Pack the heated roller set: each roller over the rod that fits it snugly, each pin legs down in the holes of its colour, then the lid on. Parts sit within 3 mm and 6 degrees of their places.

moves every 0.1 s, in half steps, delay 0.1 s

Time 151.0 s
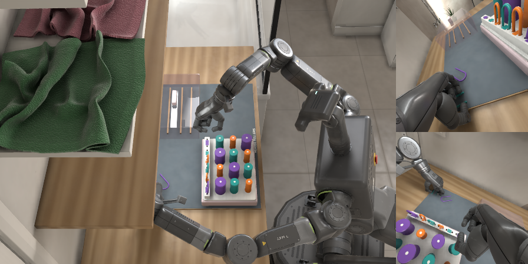C556 R506821472516595472402518504005t517532606i518561608m506543574r490540566l478539559e567805542 L461864424507600501517500401013t517473607i518435608m506456569r490460561l479460556e527836370

R513472607477494470500 L519454522498506512500e506474496
R512474599478494473500 L536454541492510521500m500500497r500499497l500499498
R511476583481496478500 L551456562490514533500
R509482566486496482500 L562458575487518540500
R509488544490498488500 L570460582487520544500m500499498r499499499l500499499
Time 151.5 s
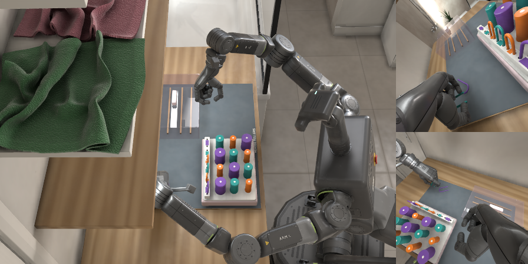C556 R509814499540579454409542492005t517532606i518561608m506543574r490540566l478539560e570811552 L468853433490599496509497400013t518473607i517435608m506456565r490459557l478459552e530829366

R505492527494498493500 L573460585487520544500e506470502
R503496514497500497500 L573464585487522546500e505464510
L574464586484522547500r500499499l500499499
L571466584485522546500
L573466585485522546500
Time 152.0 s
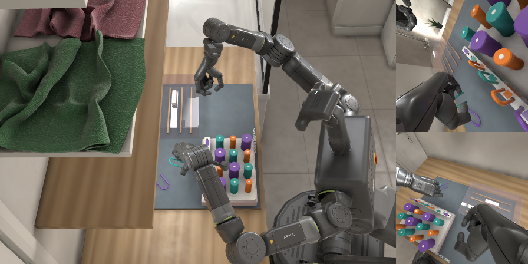C556 R510813504545575451412546490005t517532606i518561608m506543574r490540566l478539560e570811552 L482844452454588490496486401013t518473607i517435608m506455563r490458557l478458552e531822368

L571466584487522546500
L571466584487522546500e500454556
L571466584487522546500e503450565
L570466582485522546500e507450573
L567468579486522544500e509454572
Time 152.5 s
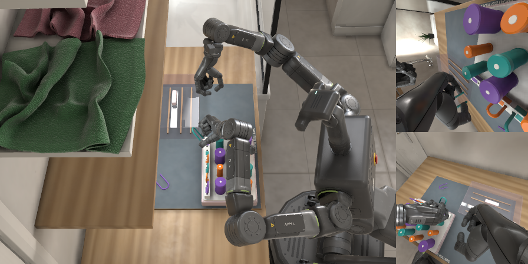C556 R510813504545575451412546490005t517532606i518561608m506543574r490540566l478539560e570811552 L499834476419558492486468406013t518473607i517435608m506455563r490458556l478458551e531809384

L559474571487520540500
L548476559492516533500
L539480545492512527500
L526486527495508519500
L515490516496506511500
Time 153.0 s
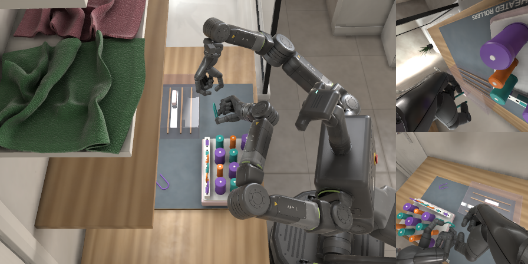C556 R510813504545575451412546490005t517532606i518561608m506543574r490540566l478539560e570811552 L511828491406533500484455412013t518473607i517435608m506455563r490458556l478458551e533802396

L509496505
L504496501
hold
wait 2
L501498496
R501498496 L500498494
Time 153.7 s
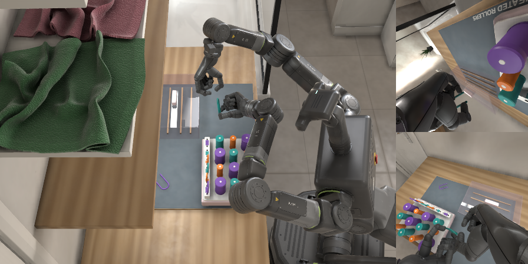C556 R510813504544575451412546490005t517532606i518561608m506543574r490540566l478539560e570811552 L512827494404528502484453413013t518473607i517435608m506455563r490458556l478458551e534800399

R502498494
L500498496
hold
Lt498496498r500499500
hold
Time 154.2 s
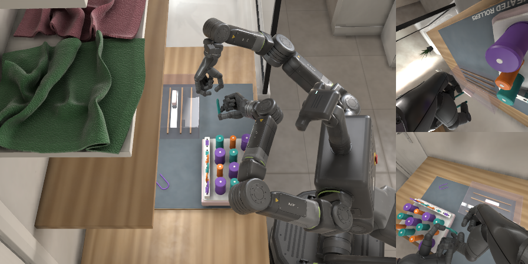C556 R510813503544575451412546490005t517532606i518561608m506543574r490540566l478539560e570811552 L512827493404528502484453413013t518473607i517435608m506455563r490458556l478458551e534801398

R504500495501500503500
R507508488502500505500
R511516483502500507500
R513520482502502507500
R515520482
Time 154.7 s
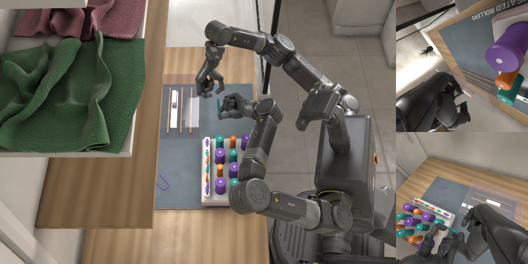C556 R511815501542577452410543490005t517532606i518561608m506543574r490540566l478539560e571813555 L512827493404528502484453413013t517473607i517435608m506455563r490457556l478458551e534801398

R515518484501500503500
R511514487
hold
R503500497
hold
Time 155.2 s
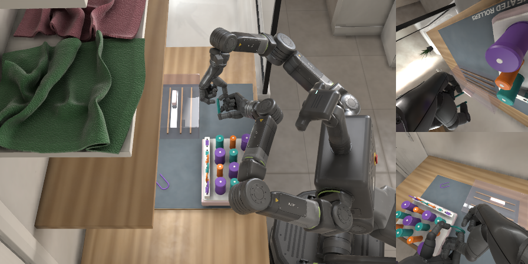C556 R513819499540578452409541491005t517532606i518561608m506543574r490540566l478539560e572815557 L512827493404528502484453413013t517473607i517435608m506455563r490457556l478458551e534801398

Rt500505500i500495500
hold
Ri500495500
Rt500502500i501495500
Ri501495500
Rt500501500i501495500
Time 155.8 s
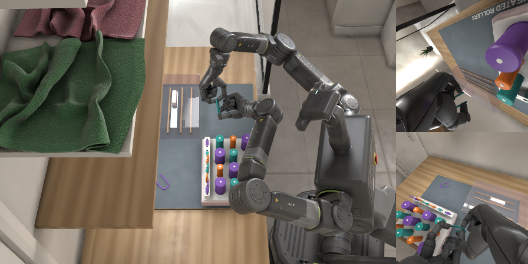C556 R513819499540578452409541491000t517537606i519556608m506543574r490540566l478539560e572815557 L512827493404528502484453413013t517473607i517435608m506455563r490457556l478458551e534801398

Rt500499499i500499499
Rt500502498i500498498m500500498r500501498l501500498
Rt501503497i501497497m500500497r500500497
Rt501505498i501496498m500500497l501500497
Rm500500497r500500497l501500497
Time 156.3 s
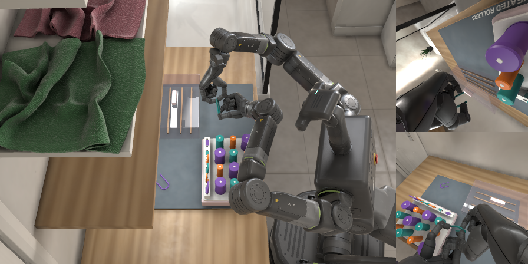C556 R513819499540578452409541491000t517537605i519553608m507544572r490540564l479539558e572815557 L512827493404528502484453413013t517473607i517435608m506455563r490457556l478458551e534801398

Rm500500497r500500497
Ri500496498m500500497r500500497l500500498
Rt500503499l500500498
Rt500501499i500499499m500500501r500501500l501500500
Rt500499500i500501500r500500502l500500501
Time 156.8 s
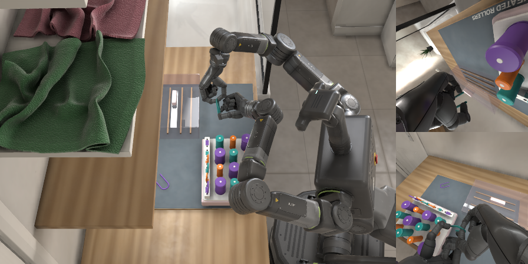C556 R513819499540578452409541491000t518537606i519553608m507544568r490540561l479539555e572815557 L512827493404528502484453413013t517473607i517435608m506455563r490457556l478458551e534801398

Rt500499500i500502500
Rt500498500i500502500l500500501
Rt500497501i500502500
Rt500498500i500502500
hold
Ri500503500m500500502r500500501l500500502
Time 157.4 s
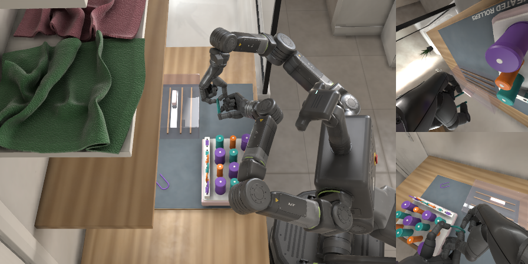C556 R513819499540578452409541491001t518534606i519556608m507544569r490540562l479539556e572815557 L512827493404528502484453413013t517473607i517435608m506455563r490457556l478458551e534801398

R501496498t500501500m500500503r500500502
R500494500t500502501i500498500m500500505r500501504l500500503
R500494500t500504501i500495500
Rt500505500
Ri500495500
Rt500500499i500499499m500500499r500500499
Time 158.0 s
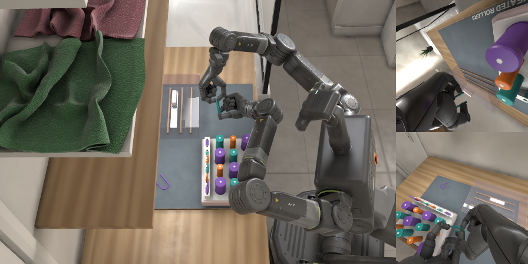C556 R513818499540578452409541491000t518537607i519555608m507544575r490541566l479539559e572815557 L512827493404528502484453413013t517473607i517435608m506455563r490457556l478458551e534801398

Rt501502497i501496497m500500497r500500497l500500498
Rt501503497l501500497
Rt501505498i501495498m500500497r500500497
Rt500505498m500500497r500500497l501501497 Lt500496498
Rm500500497
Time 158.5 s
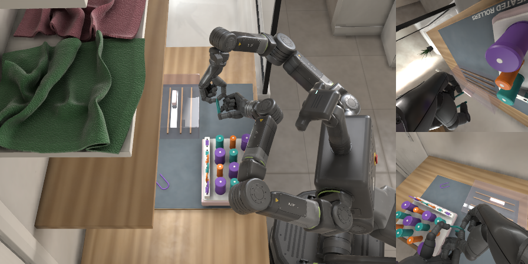C556 R513819499540578452409541491000t518537606i519553607m507544572r491541563l479539557e572815557 L512827493404528502484453413013t517473607i517435608m506455563r490457556l478458551e534801398

Rm500500497r499500497l500500498
Rm500500497r499500497l500500498
Lt501498499i501504499
Rm500500497r500501497l500501498 Lt500499500i500501500
Lt500501500i500499500
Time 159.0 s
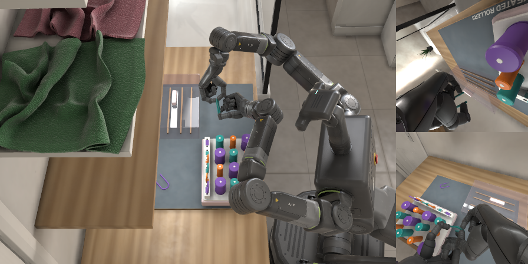C556 R513818499540578452409541491000t518537606i519553608m507544567r490540559l479540553e572815557 L512827493404528502484453413013t517473607i517435608m506455563r490457556l478458551e534801398

Rm500500497l500501498 Lt500502500i500498500
Lt500503500i500497499
Ri501496497m500501498r500501499l500501499 Lt499504500i499497500
Lt499505500i499494500m500501504r500502503l501502502
Li499495500m500500506r500503504l500501502
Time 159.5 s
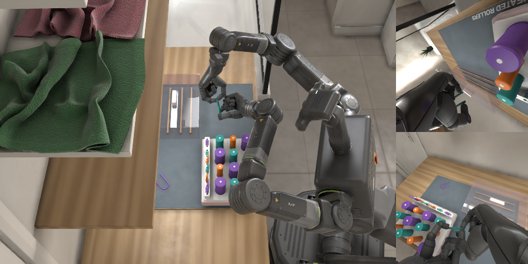C556 R513818499540578452409541491000t517537606i519553608m507544563r490542557l478542551e572815557 L512827493404528502484453413019t517477607i517431608m506455563r490457556l478458551e534801398

Rt501502499i500498498r500501500 Lt500502499m500500506r500502506l500501504
Rt501501500i500498499m500500502r500500501l501499501 Lm500500506l500501503
Rm500499503r500500502l501499502 L511494498m500501505r500500503l501503504
Rm500499504r500499503l501499503 L533488498r500500502l501502503
Rt500502499i500498499 L550484498m500500502r500500502l501501504
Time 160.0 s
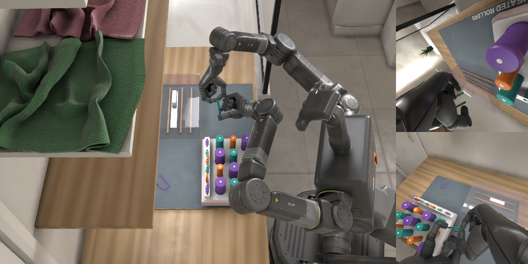C556 R513818499540578452409541491000t518537606i519553608m507544564r490542557l479541552e572815557 L513827493404528502484453413023t516480606i516427608m506456572r490460562l478460556e534800398

R503496499 L556482498r500500502
L546484498m500500501r500500502
L525492497
Lr500500501
hold
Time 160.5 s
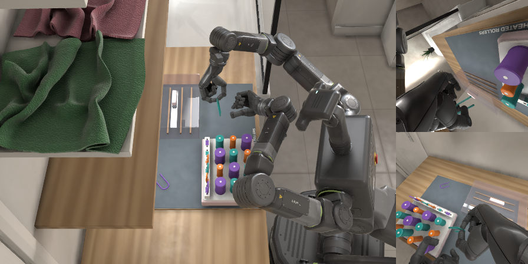C556 R513818499540578452409541491000t518537606i519553608m507544567r490541560l479541554e572815557 L523824493404528502484452413023t516480606i516427608m506457574r490460566l479461560e537796401

hold
L498496489503496499500e502496488
Re502498501 L497496475505492493500
L491494456509488486500
L485494439512484479500
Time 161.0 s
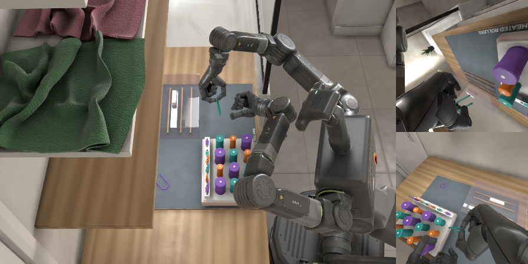C556 R513818499540578452409541491000t518537606i519553608m507544567r490541560l479541554e573814557 L522824490405531499486455412023t516480606i516427608m506457574r490460566l479461560e537796397

L476496416518478470500
R500500496 L474494400520472465500
R498500489504500501500 L471492389521468461500
R498502478509500504500 L470492386521468461500
R494506459517500506500 L468492385521468461500e515540399
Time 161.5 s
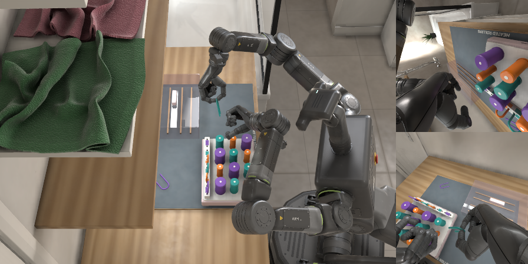C556 R512819498540579453409541492000t518537606i519553608m507544567r490541560l479541554e572814556 L517824467419557487496472404023t516480606i516427608m506457574r490460566l479461560e536804374

R488510442524500509500 L468492385521468461500e522540403
R482516423534500513500 L467492385522468459500e526542409
R479518409541498516500 L467492385524468460500e527546416
R478524400545498517500 L467494385524468460500e531544424
R478526400545500517500 L467494385521468461500e532542433
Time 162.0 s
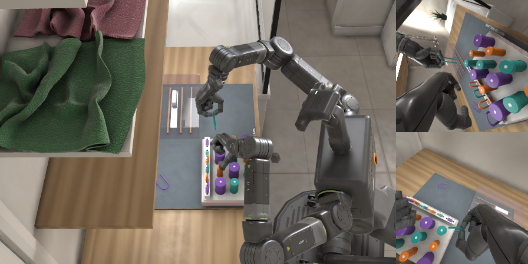C556 R508823484533590473406534500000t518537606i519553608m507544567r490541560l479541554e567808544 L510823441445582483514489402023t516480606i516427608m506457574r490460566l479461560e542812356

R481526414539500515500 L467494385521470461500e533538442
R487528433532500512500 L468496387521470461500e532538448
R491530462519500507500 L468496392520470463500e531528458
R497530484 L470496399518470464500
R500518500501500503500 L477494414515476471500
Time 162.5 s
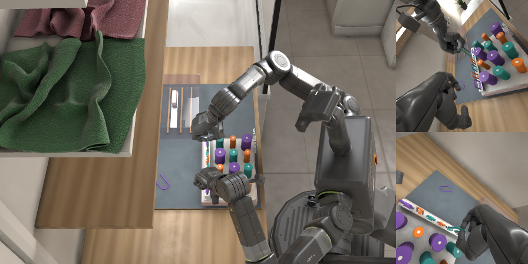C556 R503831465523597503403523508000t518537606i519553608m507544567r490541560l479541554e562802523 L503824412480598491538499407023t516480606i516427608m506457574r490460566l479461560e550822341

L483496432513480477500
R504498501 L490496453508486484500
L494498472504492489500
L498498489
hold
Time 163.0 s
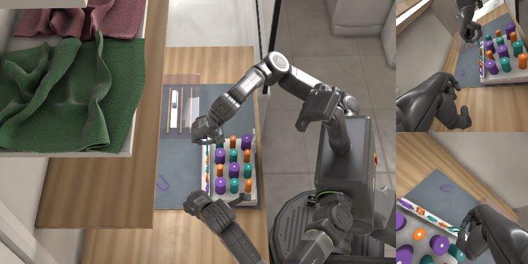C556 R503833465522598503403522508000t518537606i519553608m507544567r490541560l479541554e561803523 L499823396500600500552500414023t516480606i516427608m506457574r490460566l479461560e554825337

hold
hold
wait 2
R503498503 L502496505
L504496506
hold
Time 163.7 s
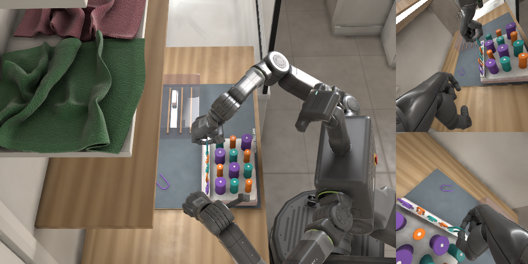C556 R503833465522598503403522508000t518537606i519553608m507544567r490541560l479541554e561803524 L499823396500600499552499414023t516480606i516427608m506457574r490460566l479461560e553825337

hold
hold
R503506503503498499500
R502514505506498500500
R502518505
R501516503
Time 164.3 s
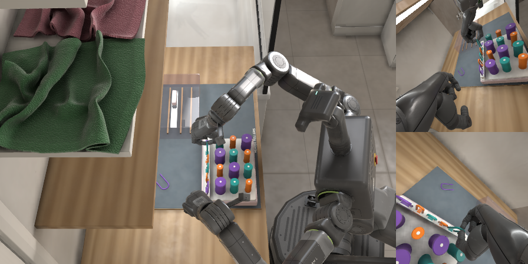C556 R503836466522597506403522508000t518537606i519553608m507544567r490541560l479541554e561804524 L499823396500600500552499414023t516480606i516427608m506457574r490460566l479461560e553825337

R501516503
R502516501
R504518501
R504518501
hold
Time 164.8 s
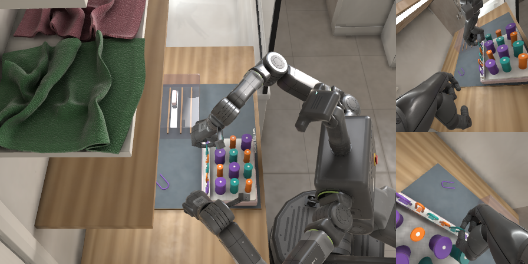C556 R503841466522597506403521508000t518537606i519553608m507544567r490541560l479541554e560806525 L499823396500600500552499414023t516480606i516427608m506457574r490460566l479461560e553825337

R502502501
hold
hold
Rt500501500i500499500
Rt499500500i500499500
Rt500499500i500501500
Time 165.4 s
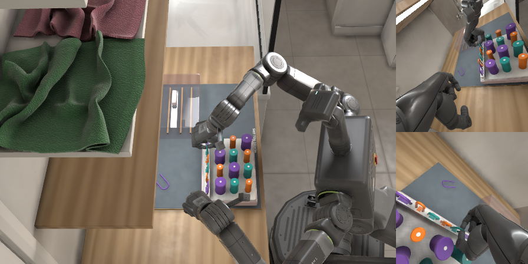C556 R503841466522597506403521508000t517536606i519554608m507544567r490541560l479541554e560806525 L499823396500600499552499414023t516480606i516427608m506457574r490460566l479461560e553825337

Rt500498500i500502500
Rt501497500i500503499
Rt500497500i499503500
Ri499505500m500500502r500500502l500500502
Rm500501503r500498503
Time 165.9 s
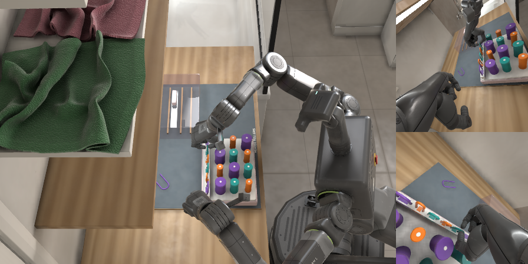C556 R503841466522597506403521508003t517533606i518558608m507544567r490541560l479541554e560806525 L499823396500600499552499414023t516480606i516427608m506457574r490460566l479461560e553825337

Rm500501504r500499505
Rr500499503l500500502
Ri500501500r500500502 L500500506500496500500
Rm499500502r500500502l500500502 L493504512502490501500
R503488503 L487510523502482501500
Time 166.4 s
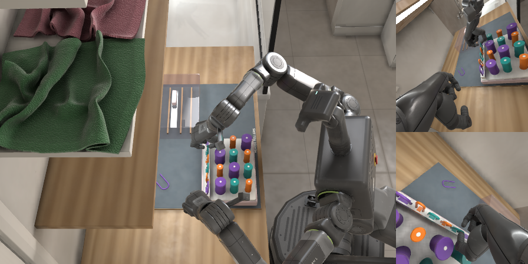C556 R503841466522597506403521508005t517533606i518561608m507545571r490540565l478540557e560806525 L498824397500600500553500415023t516480606i516427608m506457574r490460566l479461560e553825337

R503468503l500499501 L480518531502472501500
R501452513499496502500m500500501 L471524543500460500500
R497448531498490506500l500499501 L464530550502450501500
R492456561496482511500m500499501 L458534559502444501500t500501500i500499499e478488524
R487468585492476514500t500501500 L458536561502444501500e474488529
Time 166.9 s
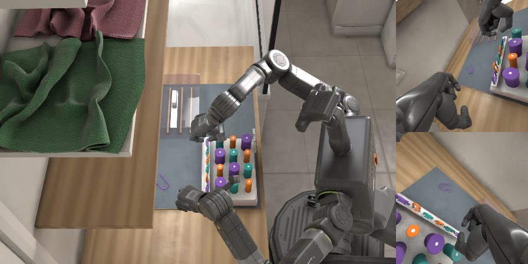C556 R502833470519598506402519503005t517532606i518561608m506544573r490540566l478539559e562804526 L491830406500600501577501436023t516480606i516427608m506457574r490460566l479461560e551825339

R485478597491472518500m500499501e529518594 L458536561502444501500i500499500e470484540
R484486599491470518500m500500501 L458538559504444501500
R486486589492472516500 L457534558504444501500i500499500
R489490575493476512500 L457536558504442501500
R492494555494484511500 L457536558503442499500t500501500
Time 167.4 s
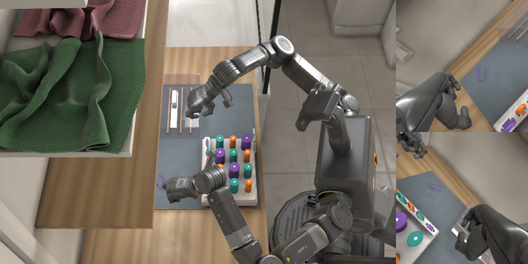C556 R497828492505600502402505479004t517533606i518561608m506543574r490540566l478539559e569808548 L479840421499600503598501480025t516481606i516425608m506457574r490460566l479461560e543821349

R497494537497490507500 L457538558503442499500
R499496521499494504500 L458536559502444501500e456486588
L458536559502444501500e463486593
L457534557504444501500t500501500i500499500
L459536557504444501500
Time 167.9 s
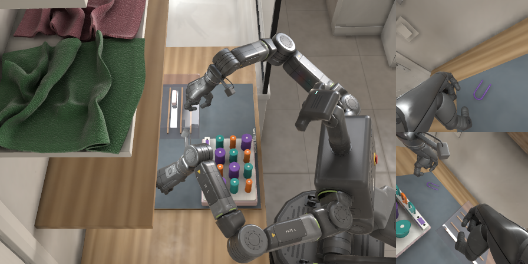C556 R495828499500600500404500472004t517533606i518561608m506543574r490540566l478539559e572812554 L468849435498600505596500529026t516482606i516425607m506457574r490460566l479461560e532817369

L461534554502448501500
L468528546502456501500
L477518534502466501500
L485512522502478501500
L493506512499488502500
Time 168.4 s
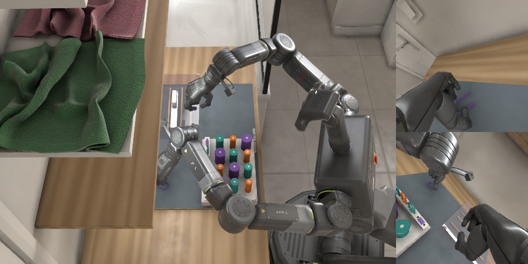C556 R495828499500600500404500472004t517533606i518561608m506543574r490540566l478539559e572812554 L459857447496600506578499562027t517482606i516424607m506457574r490460566l479461560e526819393

hold
hold
hold
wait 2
L501498496
R501498498
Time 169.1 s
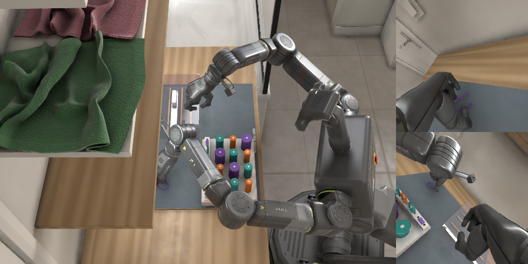C556 R495828499500600500404500472004t517533606i518561608m506543574r490540566l478539559e572812554 L458858448495600505576500565027t517482606i516424607m506457574r490460566l479461560e525820397

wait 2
R503498499
hold
R506496502498500499500 L502504501
R511490506497502497500 L500516500
R518480513495506492500t500499500 L499526502
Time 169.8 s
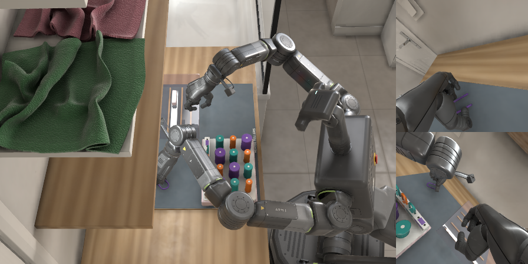C556 R496828499501600499404500472004t517533606i518561608m506543574r490540566l478539559e572812554 L458859448495600505576500565027t517482606i516424607m506457574r490460566l479461560e525820396

R528470521492510486500 L500530500
R539460532488512481500 L502524501
R548452542485516473500 L503518499
R553444546482518470500 L503506499t500495500i500505500e499502504
R555444546482520470500 L503502499t501489500i501511500e501498503
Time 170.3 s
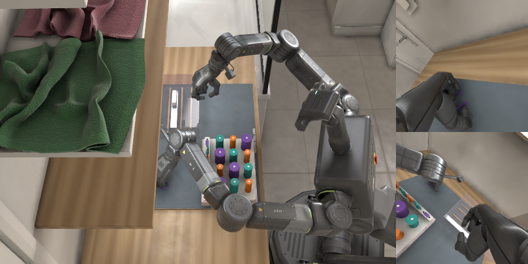C556 R506818507519597487403516483005t517532606i518561608m506543574r490540566l478539559e575808556 L458865448495600505576500565026t517482606i516425607m506457574r490460566l479461560e524823396

R548450542485518473500 L503500499501500498500t501489500i501512500
R539460534487514478500 Lt501491500i501505500
R528470523491510484500 Lt499502500i500501499
R520480514495506490500 Lt499502498i501503498m500500498r500500499l500499499
R512488507498502493500 Lt499500498i501506497m500500497r500500497l501500497
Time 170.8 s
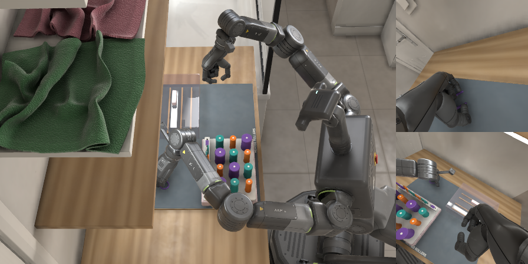C556 R515809515533591474406532491005t517532606i518561608m506543574r490540566l478539559e579805557 L458865448496600505576500565018t517477606i517431607m506457574r490460566l479461559e524823396

Lt500500499i501503499m500500497
L503494499t500497500i500504500m500500497r500500497l500500497
R503496499500500500500 L503488499t500496499i500505499m500500497r500500497l500500497
L503474499499502502500t500495499i500506499m500500497
L504460501t500494498i501508497m500500497r500500497l501499498
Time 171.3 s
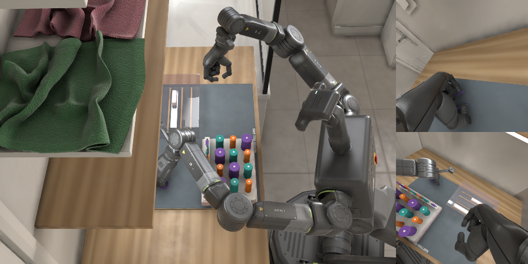C556 R516808515534590474406533492005t517532606i518561608m506543574r490540566l478539559e579804556 L458863448496600505576500565017t517477607i517432608m506457569r490460561l479461555e525822396

R503498497 L513454511492510503500
L527456525481520506500m500500497r500499497l500499498
L539460538469532510500
L544466547463538512500t500495498m500500497l500499498
L546470547461540513500m500499498r499499498e512470530
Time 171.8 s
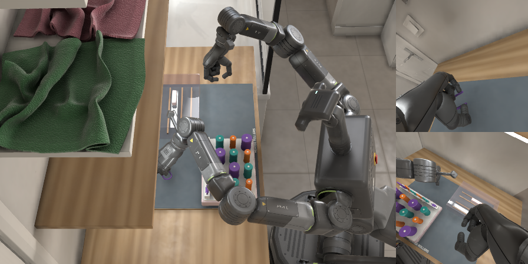C556 R516808515534590474406533491005t517532606i518561608m506543574r490540566l478539559e579804556 L464853454489599488587515547017t517476607i517432608m506457565r490459558l479460552e527816400

L549472551461542513500e514468531
L550474549459542512500e517468530
L552476550459542512500m500499499r500498499l500499499e517470528
L550478549460542510500
L550474549460544510500
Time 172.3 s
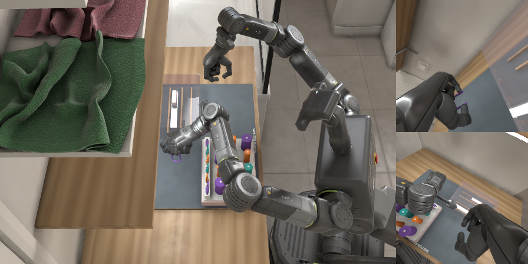C556 R516808515534590474406533491005t517532606i518561608m506543574r490540566l478539559e578804556 L475847466470587462594534504018t517476607i517432608m506455563r490457556l478458551e531808407

L551474547462544511500
L551476545461542513500
L551478545461542513500e522470526
L551478545461542513500
L550476542462542511500
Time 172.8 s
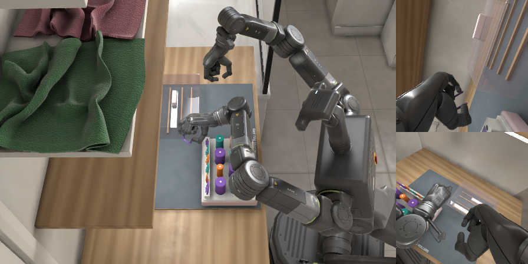C556 R516808515534590474406533491005t517532606i518561608m506543574r490540566l478539559e578804556 L485841477447569451585537462018t517476607i517432608m506455563r490457556l478458551e535802412

L552478543460544510500
L550478542461542513500
L550478542461542513500
L549476540461542513500e509490504
L549476540462542511500e506492500
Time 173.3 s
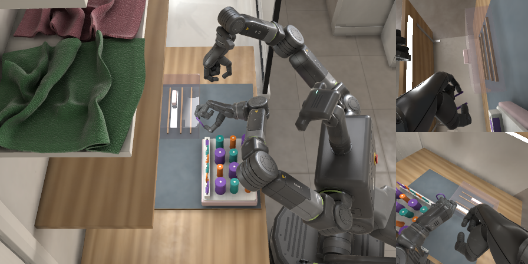C556 R516808515534590473406533491005t517532606i518561608m506543574r490540566l478539559e578804556 L497835488423545455559524423018t517476607i517432608m506455563r490457556l478458551e540795416

L549478540460544510500e499500497
L549476540459544512500e497502497
L548476537459544512500
L546476537461542513500
L546474537463540512500e500498494
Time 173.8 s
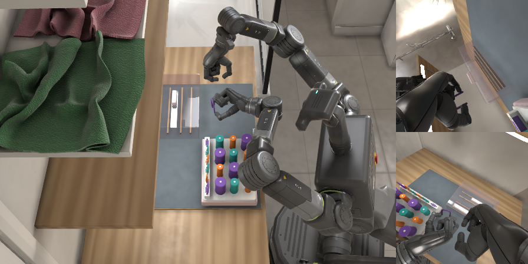C556 R516808515534590474406533491005t517532606i518561608m506543574r490540566l478539559e578804556 L509828501405521478521494402018t517476607i517432608m506455563r490457556l478458551e542792415

L543478533466538511500e494506493
L533482525471530508500
L521486517480522507500
L514490508488512504500
L507496503
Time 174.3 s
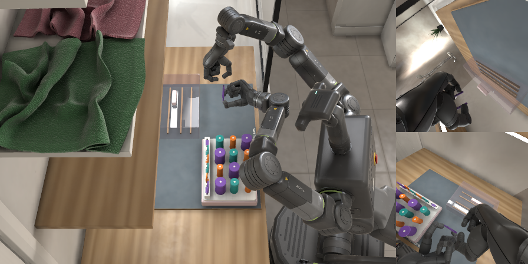C556 R516808515534590474406533491005t517532606i518561608m506543574r490540566l478539559e578804556 L516824508401512497500474404018t517476607i517432608m506455563r490457556l478458551e543792414

L503496499500502500500
hold
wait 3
R501498496
L501498496
hold
